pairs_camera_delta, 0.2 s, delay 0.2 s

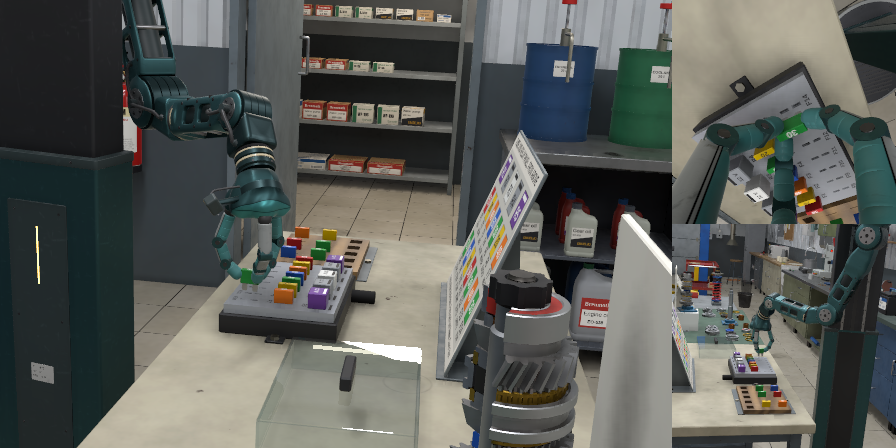R -123 73 1274, -5 97 25, -37 -25 89, 16, tips 0 -10 152, 24 14 151, -11 6 151. Base. Camera 480, 5 -97 -25

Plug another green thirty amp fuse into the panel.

position x=+0 y=+9 z=+1 rotation rx=-0.4 ry=+0.1 rz=-0.1 grip=-15 thumb thumb_x=+0 thumb_y=+15 thumb_z=-9 index index_x=-16 index_y=-9 index_z=-7 middle middle_x=+20 middle_y=-12 middle_z=-14 | base forward=+0 left=+0 turn_left=+0.0
